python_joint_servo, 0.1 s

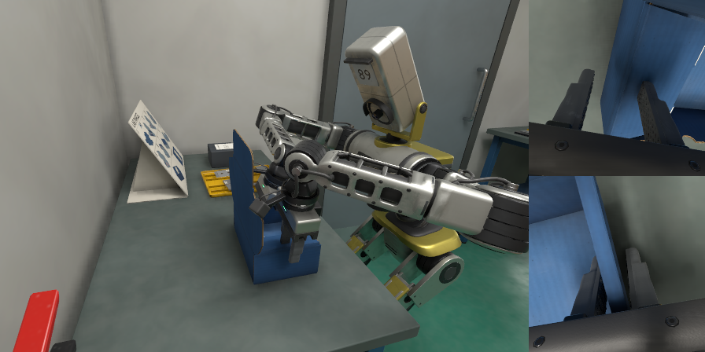R joints 106 14 -100 102 -99 87 -90, 455 -17 821, 39 -12 -91, -7 -99 10, 19. L joints 117 52 -103 97 114 -89 43, 448 223 891, 0 -18 -98, -2 -98 18, 43. Torso joints 218. Base. Camera 661 690 1269, -29 -87 -39, -95 30 3
right.servo_j([1.851, 0.241, -1.740, 1.773, -1.729, 1.524, -1.564])
right.gripper.move(0.019)
left.servo_j([2.036, 0.905, -1.792, 1.687, 1.995, -1.561, 0.755])
left.gripper.move(0.043)
torso.move(0.218)
base.move(0.000, 0.000, 0.000)

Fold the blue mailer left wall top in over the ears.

right.servo_j([1.843, 0.231, -1.758, 1.773, -1.750, 1.520, -1.546])
left.servo_j([2.023, 0.859, -1.802, 1.703, 1.967, -1.547, 0.805])
